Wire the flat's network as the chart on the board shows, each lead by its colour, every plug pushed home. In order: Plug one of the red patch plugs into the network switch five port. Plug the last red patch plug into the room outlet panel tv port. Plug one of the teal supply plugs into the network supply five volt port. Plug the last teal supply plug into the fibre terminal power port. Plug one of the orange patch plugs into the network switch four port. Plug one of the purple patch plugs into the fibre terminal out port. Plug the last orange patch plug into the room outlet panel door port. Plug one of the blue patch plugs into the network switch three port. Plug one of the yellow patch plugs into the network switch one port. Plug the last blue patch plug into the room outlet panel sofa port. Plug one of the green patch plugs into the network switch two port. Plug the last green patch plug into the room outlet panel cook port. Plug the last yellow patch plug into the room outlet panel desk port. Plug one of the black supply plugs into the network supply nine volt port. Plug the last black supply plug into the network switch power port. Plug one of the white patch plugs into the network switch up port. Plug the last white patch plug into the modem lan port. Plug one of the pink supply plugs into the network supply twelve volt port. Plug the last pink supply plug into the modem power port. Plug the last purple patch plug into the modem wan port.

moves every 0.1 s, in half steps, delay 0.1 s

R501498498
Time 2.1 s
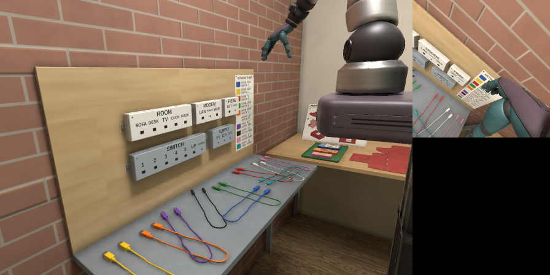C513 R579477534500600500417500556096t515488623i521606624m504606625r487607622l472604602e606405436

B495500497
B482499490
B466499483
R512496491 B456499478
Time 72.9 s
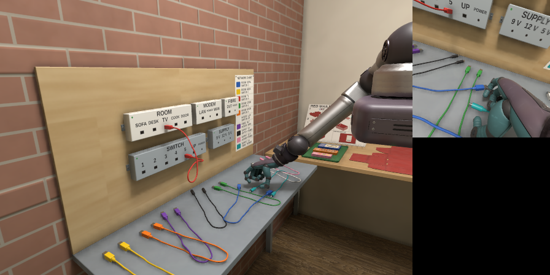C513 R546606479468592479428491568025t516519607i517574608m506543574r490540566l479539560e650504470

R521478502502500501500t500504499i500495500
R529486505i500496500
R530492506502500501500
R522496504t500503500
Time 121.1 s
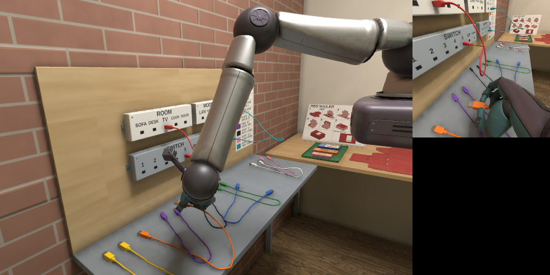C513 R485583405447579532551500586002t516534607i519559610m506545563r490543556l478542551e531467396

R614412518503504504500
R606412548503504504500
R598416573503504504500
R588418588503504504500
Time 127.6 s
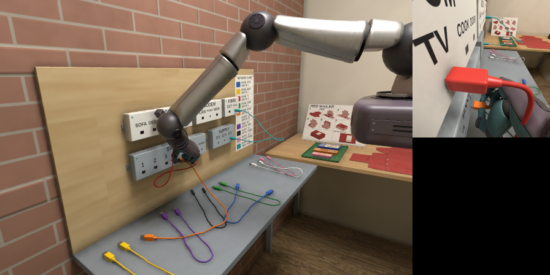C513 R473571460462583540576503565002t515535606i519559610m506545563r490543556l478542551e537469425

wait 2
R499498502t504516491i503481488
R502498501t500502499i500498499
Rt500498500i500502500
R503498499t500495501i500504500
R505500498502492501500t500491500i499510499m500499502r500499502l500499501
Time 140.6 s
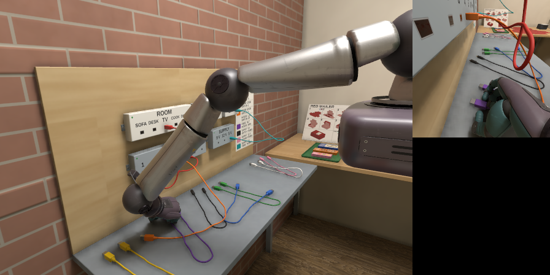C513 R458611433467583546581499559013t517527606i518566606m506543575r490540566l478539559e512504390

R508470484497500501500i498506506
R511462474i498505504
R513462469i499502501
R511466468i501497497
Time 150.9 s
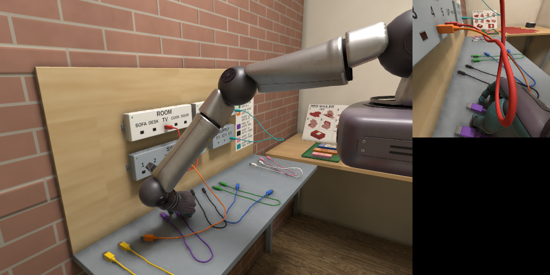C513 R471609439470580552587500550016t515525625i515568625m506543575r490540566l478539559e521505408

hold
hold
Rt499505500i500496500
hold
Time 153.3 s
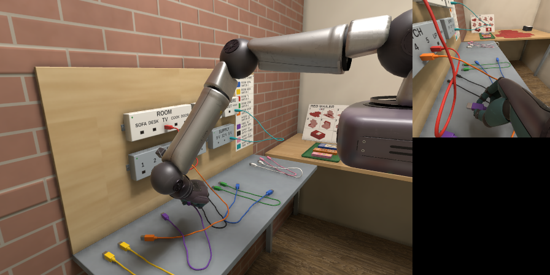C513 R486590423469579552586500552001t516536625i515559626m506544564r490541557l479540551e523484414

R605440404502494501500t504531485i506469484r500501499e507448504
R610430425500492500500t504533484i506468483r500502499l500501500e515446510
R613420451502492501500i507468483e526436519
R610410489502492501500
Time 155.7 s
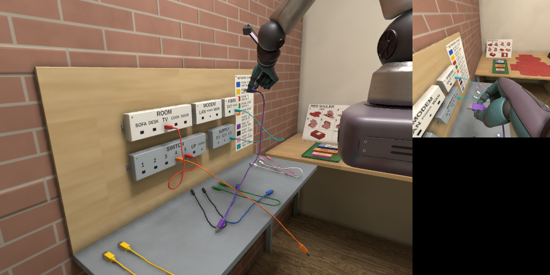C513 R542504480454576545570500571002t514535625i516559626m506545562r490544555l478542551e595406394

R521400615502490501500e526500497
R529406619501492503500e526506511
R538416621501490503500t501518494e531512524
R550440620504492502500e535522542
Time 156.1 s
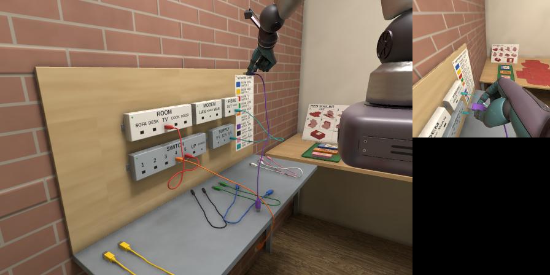C513 R545490499451576543567501575002t514535625i516559626m506545562r490544555l478542551e600406395

R563472613504492502500
R564528583504492502500t502520493i503481493
R560580550502492501500t503523491i504478491
R549618513502492501500t503526490i505475489
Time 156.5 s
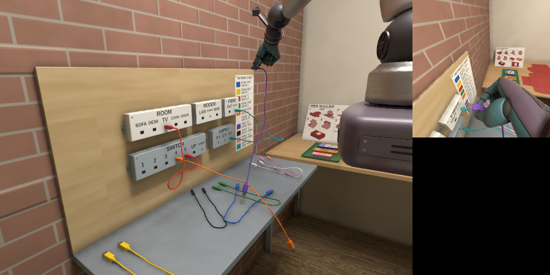C513 R554490514449575542563500577002t513535625i516559626m506545562r490544555l478542551e605411403

R539638488502492501500t503524491i505476490e529542559
R532644476502492501500t502517494i503482494e551558568
R528646471501492503500e574576576
R514644480501492503500e577594584
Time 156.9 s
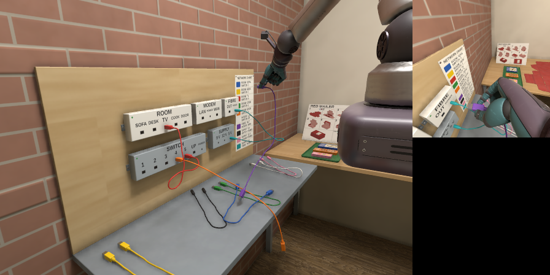C513 R560513512447575540560500580002t513535625i515559626m506545562r490544555l478542551e611419413

R495640493503492504500
R462620519
R431592544502494501500
R412558561
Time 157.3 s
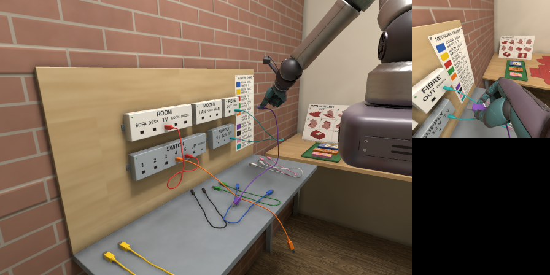C513 R556532514444574538557501582002t513535625i515559626m506545562r490544555l478542551e617435427

R405532567t502519493i504480492
R411512563502498501500t502523491i504477490e427542544
R421502557t503525490i504474489e434534534
R435498546t505528488i501473487e445528526
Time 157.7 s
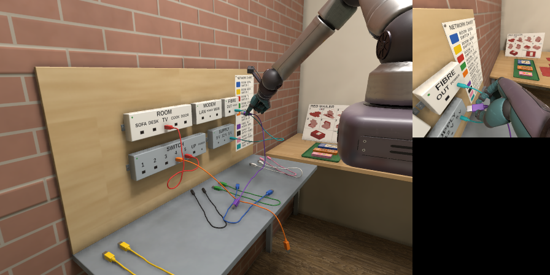C513 R542537524444574538556500583000t508537624i521557626m506545562r490544555l478542551e606442435

R447496536t509520493i498481492e453522519
R464498523t511516496i501484494e467516513
Rt512516495e481510506
R494496504t509518494
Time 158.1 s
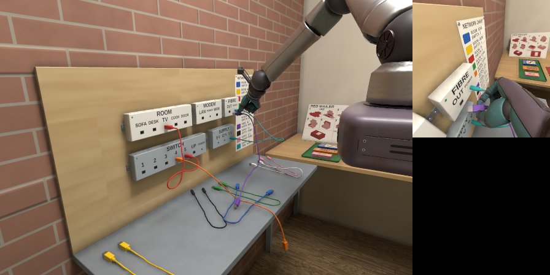C513 R535537529443573538556500583002t512535625i517558626m506545562r490544555l478542551e600445438

R498496499t505519494
hold
hold
hold
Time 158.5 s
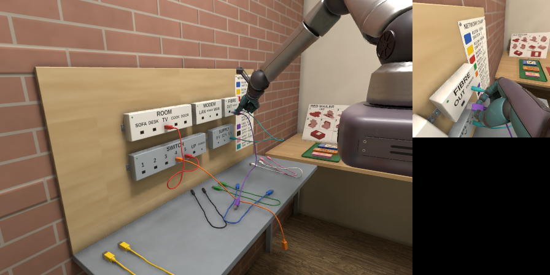C513 R535537530443573538556500583002t513535625i518559626m506545562r490544555l478542551e599445438

hold
hold
R500498496
hold
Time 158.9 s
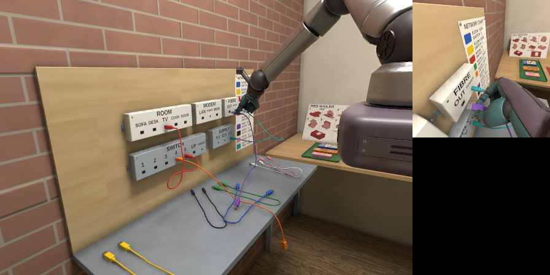C513 R535537530443573538556500583002t513535625i518559626m506545562r490544555l478542551e599445438

hold
R500498496498502499500
R496496498494510504500
R493496501487518509500
R490494502482526514500
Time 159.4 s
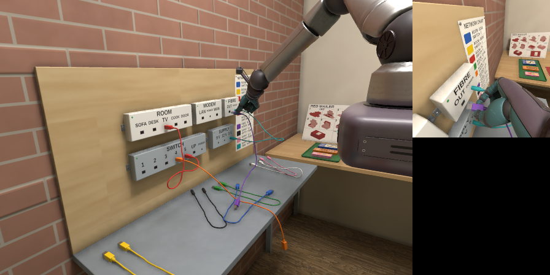C513 R535537530444574538558502582002t513535625i518559626m506545562r490544555l478542551e598445437

R487496503480528513500
R487496503484522510500
R489498504490512506500
R493498501493504505500
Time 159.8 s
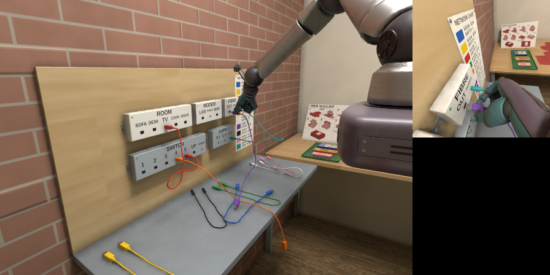C513 R533536531444574538568513573002t513535625i518559626m506545562r490544555l478542551e594445438

R498498504493500505500
R501500503491500505500
R503502504492500503500
R503502504493502501500
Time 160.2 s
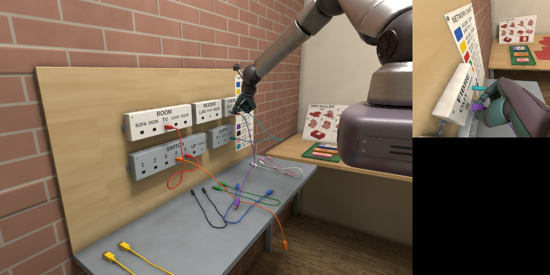C513 R532536531443574536568518571002t513535625i518559626m506545562r490544555l478542551e595446438

R501502503494504499500
R498498499492510494500
R494492495493516488500
R491490491494518481500
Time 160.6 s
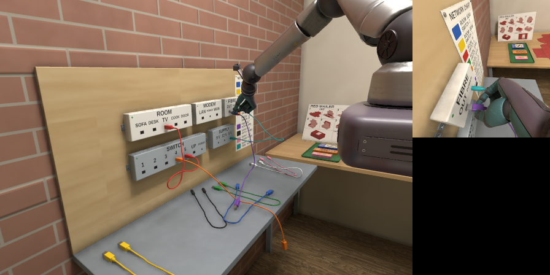C513 R533537532445576535570520568002t512535625i518559626m506545562r490544555l478542551e594447439

R487490489498516481500t507522492i502480492
R491492491500512487500t507525490i502477490
R495494493t507528488i502474488
Rt507530487i502471486
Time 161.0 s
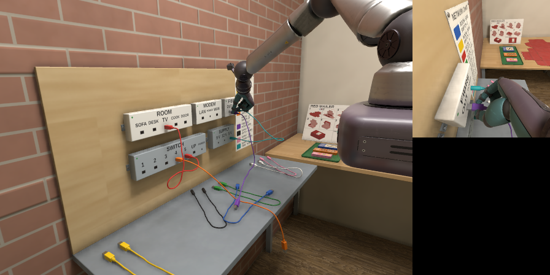C513 R532536531454581537577515562001t513536625i520559627m506545562r490544555l478542551e588446439

Rt507532485i503468483
Rt506526490i503475489
R501498498t506518494i503483494l500500499
hold
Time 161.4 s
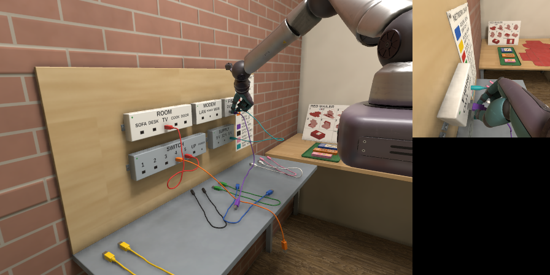C513 R531536531455581538578514561001t513536625i517559626m506545562r490544555l478542551e588446438

Rt505518494
Rt505520493i502481492l500500501
Rt505523492i502478491
Rt505526490i503475489
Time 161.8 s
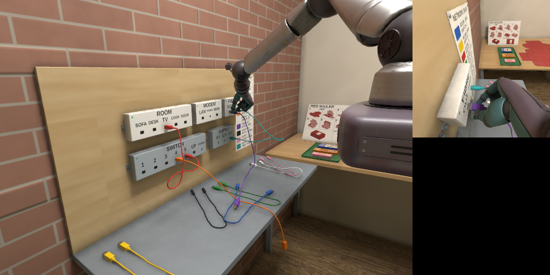C513 R531536531455581538578514561001t514535625i517559626m506545562r490544555l478542550e588446439

Rt505520493i503482493
Rt505518494i503483494
R500498500499498497500
R496496503501494494500
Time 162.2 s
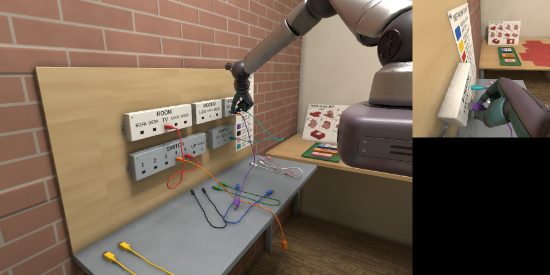C513 R531536531455581538578514562002t513535625i516559626m506545562r490544555l478542551e588446439

R493496505502492492500
R490496506t505521492i503480492
R490498506t506524490i504477490
Rt507527489i505473488
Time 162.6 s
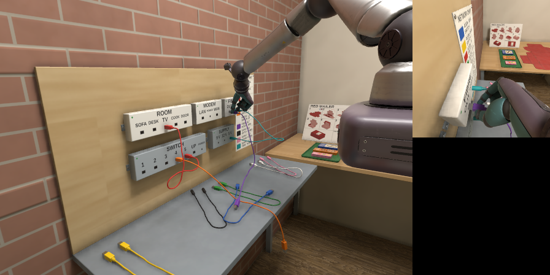C513 R531535531457582537576511564001t512536625i515559626m506545562r490544555l478542551e587447439

Rt508530487i506471486
Rt509532485i505468483
Rt510533484i506466482
Ri507467483
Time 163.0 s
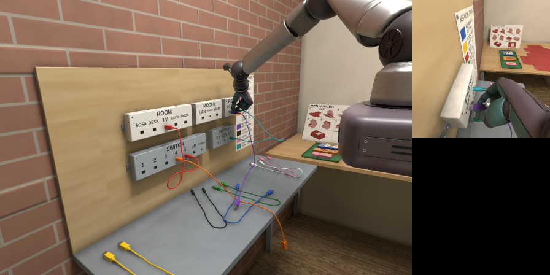C513 R531535532457583537576511564000t510537624i516559626m506545562r490544555l478542551e587447439

hold
hold
hold
hold
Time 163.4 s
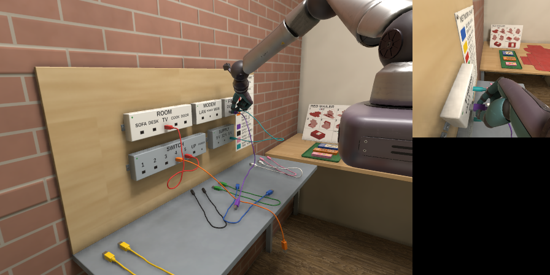C513 R531535532457583537576511564000t510537624i516559626m506545562r490544555l478542551e587447439

hold
R495498496
R499498493
R501500494502502501500
hold
R497498496
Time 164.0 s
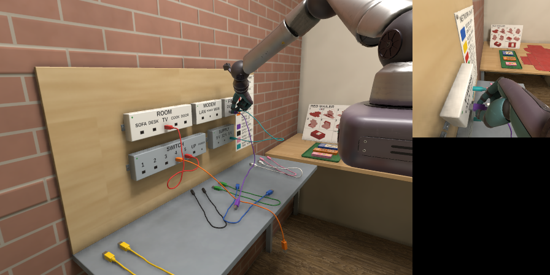C513 R531535532457582537576511564000t511536624i516559626m506545562r490544555l478542551e587447439

R495496497
R491496500
R490498502
hold
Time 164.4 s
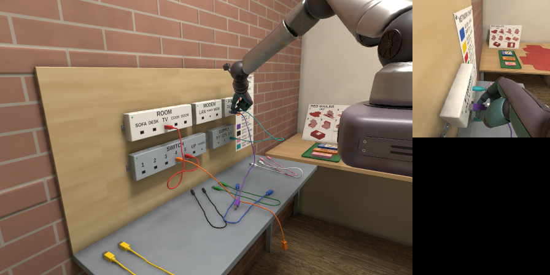C513 R531535532458582538577510563000t511537624i516559626m506545562r490544555l478542551e586447439

Rt512533484
hold
hold
R499500497513496509500t506518494i503482493
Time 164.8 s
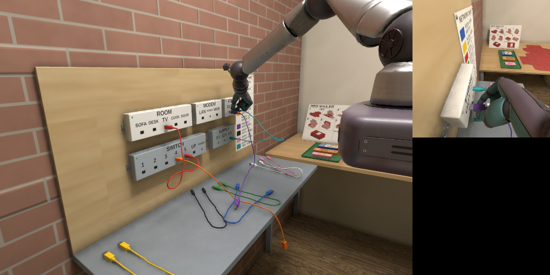C513 R531535532458582538577510563000t511537624i516559626m506545562r490544555l478542551e586447439

R508502493524492519500t499500500i500499500
R515504487536488527500t500498500i500502500e529480492
R520508483539486530500t501496500i500503500e543494499
R520512481540486533500t503492500i500507499m500500502r500499502l500499501e560516509
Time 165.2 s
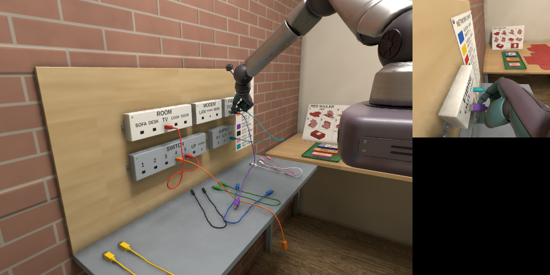C513 R531536532450573546574508567004t509534624i515562626m506545562r490544555l478542551e589445438

R520512478540486533500t504492500m500499507r500496504l501498505e575538519
R517512479540486536500t503496500i499502499m500499505r500498504l501499503
R513510482540484536500t502500500m500498505r500499507l501498503
R514508485543484535500t502501500i500498500m500498504l501498503
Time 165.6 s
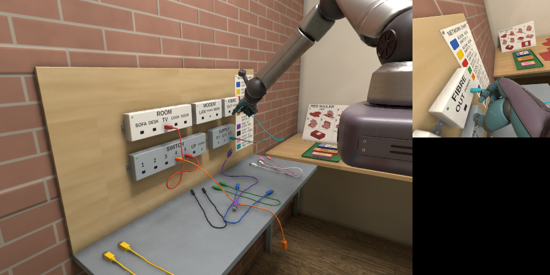C513 R534537530436553556568505573013t513527624i515567625m507543568r490541560l478540554e601452441

R512506484541486534500
R509504487531490524500m500500502r500500502
R505500489519494516500m500501502r500500502l500500502
hold
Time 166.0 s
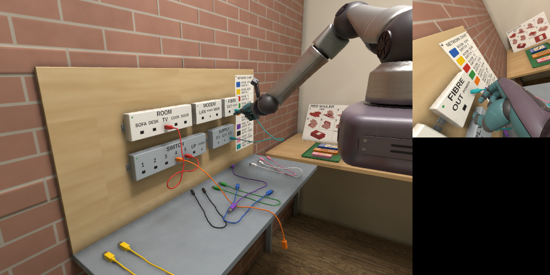C513 R536538528426533559563501578011t515528624i515566625m507542571r490541564l479538557e610462443

hold
Rm500501501l500501501
R501498498
R504496497t500494500i500506500m499501501
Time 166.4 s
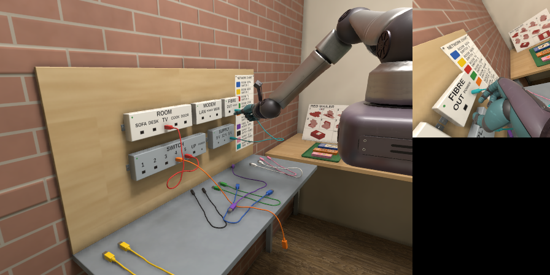C513 R536538528424528559561500579011t515528624i515566625m507543573r490541566l478539559e612465444

R515492487t500489500i500511500
R530486475
R552478458
R570472443
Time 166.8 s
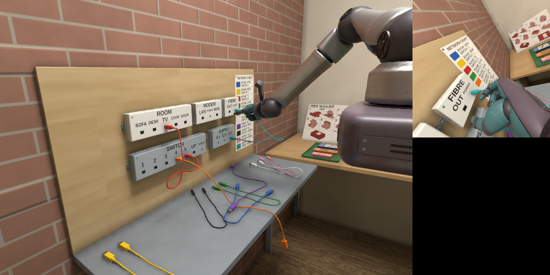C513 R537537527424528559562500579025t515519624i515575625m506543574r490541566l478539560e613463443

R585466431e577450456
R597464421
R603460417
R604460415
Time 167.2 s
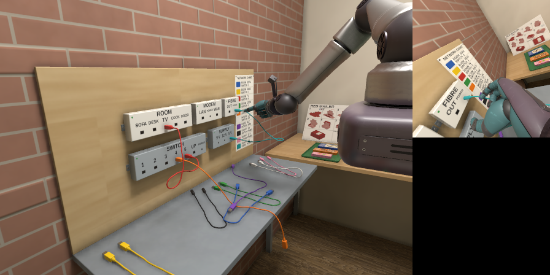C513 R551532516425528559562500579028t515517624i515577625m506543574r490541566l478539560e627454434

R600462418
R594464421
R585466431
R576470437
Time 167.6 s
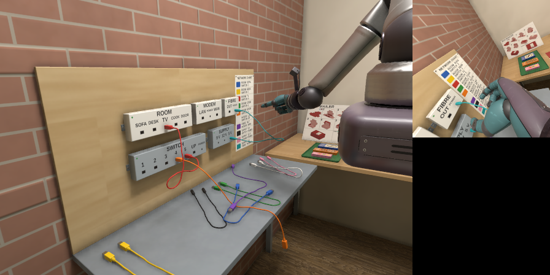C513 R567526504424528559562500579028t515517624i515577625m506543574r490541566l478539560e638445423

R564474447
R552480457
R535486470
hold
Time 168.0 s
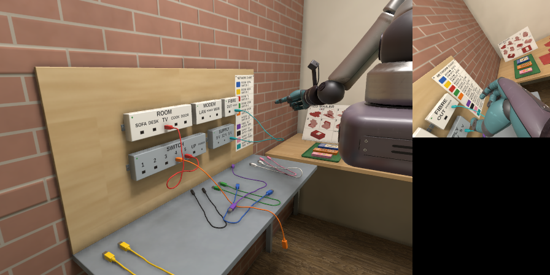C513 R576522497424528559562500579028t515517624i515577625m506543574r490541566l478539560e642441416

hold
R502498496
hold
hold
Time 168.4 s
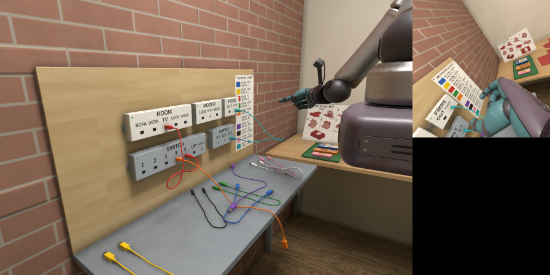C513 R579522495424528559562500579028t515517624i515577625m506543574r490541566l478539560e644440414

hold
Rt500497501i499504501
Rt500488501i499514501
Rt500479500i500522499
Rt500476498i500522497
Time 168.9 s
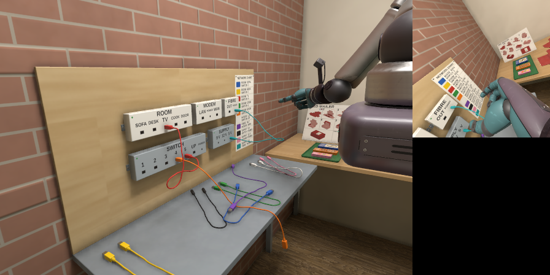C513 R579522495424528559562500579047t515505625i514591626m506543574r490541566l478539560e644440414

Rt500482497i501515497
Rt500491498
hold
hold
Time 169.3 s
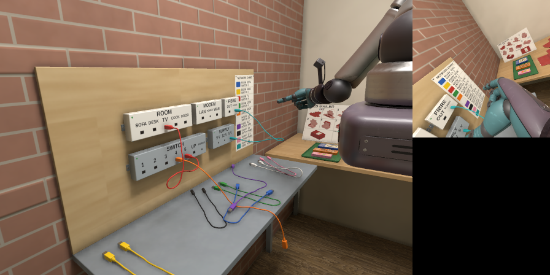C513 R579522495424528559562500579072t515488623i515606623m506543574r490541566l478539560e644440414

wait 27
R495508493t500509502i499492502
R490514488t501516501i500481498e506518510
R488516488t500515499i500483497
Rt500511494i500487489
Rt500511487i501489485
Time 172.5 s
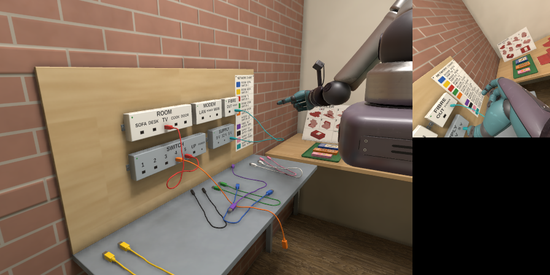C513 R577524493424528559562500579044t515505622i515585620m506543574r490541566l478539560e645442415

Rt501511485i501490488
Rt501512488i501490494
Rt501510495i501495499
Rt500505498i501497499r500500499l501500499
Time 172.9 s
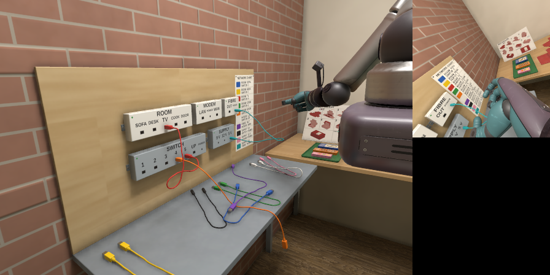C513 R577524493424528559562500579023t516520607i517572608m506543574r490541566l478539560e645442415

Rt500503499i500497500r500499500l501500500
R498498499
hold
Rt500501500i500497499
R498500499t501508498i502491496m501500498r500501498l500500498
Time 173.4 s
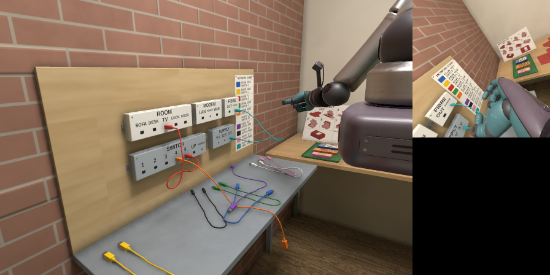C513 R577524493424528559562500579018t516523606i517569608m506543574r490540566l479539559e645442415

Rt500502500i500497499m501500500r500501500l499500500
Ri499503501m500500501r500500501l500500501
Rt500497501l500500501
hold
